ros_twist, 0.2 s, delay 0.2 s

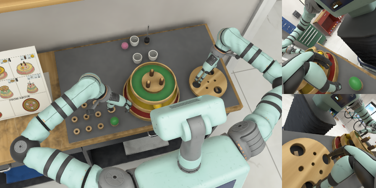R 467 -312 67, 0 0 -100, -39 92 0, 78, tips 13 -6 104, 18 85 106, 4 85 105. L 418 111 123, 0 -1 -100, 33 94 0, 48, tips 12 -9 105, 20 -70 106, 5 -69 105. Base. Camera -42 256 1226, 40 -20 -89, -36 -93 5

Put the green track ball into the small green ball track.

right_twist: {linear: {x: 0.000, y: 0.002, z: 0.001}, angular: {x: 0.00, y: 0.00, z: 0.00}}
right_gripper: {position: 0.078}
right_thumb: {thumb_x: 0.000, thumb_y: 0.000, thumb_z: 0.000}
right_index: {index_x: 0.000, index_y: 0.000, index_z: 0.000}
right_middle: {middle_x: 0.000, middle_y: 0.000, middle_z: 0.000}
left_twist: {linear: {x: -0.002, y: 0.025, z: -0.078}, angular: {x: 0.00, y: 0.00, z: 0.00}}
left_gripper: {position: 0.048}
left_thumb: {thumb_x: 0.000, thumb_y: 0.000, thumb_z: 0.000}
left_index: {index_x: 0.000, index_y: 0.000, index_z: 0.000}
left_middle: {middle_x: 0.000, middle_y: 0.000, middle_z: 0.000}
cmd_vel: {linear: {x: 0.000, y: 0.000}, angular: {z: 0.00}}
